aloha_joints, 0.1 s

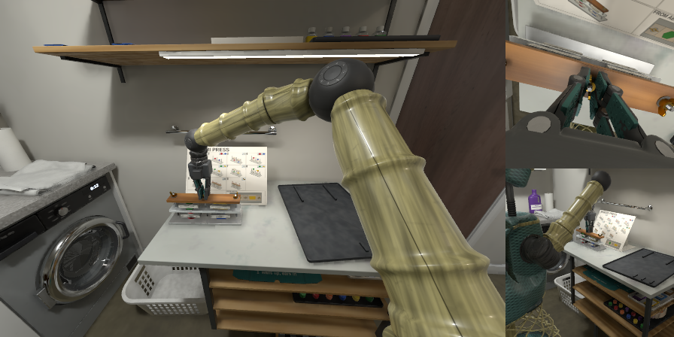R joints 132 6 46 85 -40 -66 63, 779 78 135, 0 0 -100, -22 -98 0, 12. Torso joints 458. Base. Camera 141 -17 539, 89 -16 -43, -18 -98 0
[2.303, 0.113, 0.805, 1.484, -0.692, -1.159, 1.097, 0.11, 0.458, 0.000, 0.000, 0.000]

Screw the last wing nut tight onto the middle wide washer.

[2.337, 0.072, 0.738, 1.479, -0.610, -1.132, 1.382, 0.06, 0.459, 0.000, 0.000, 0.000]
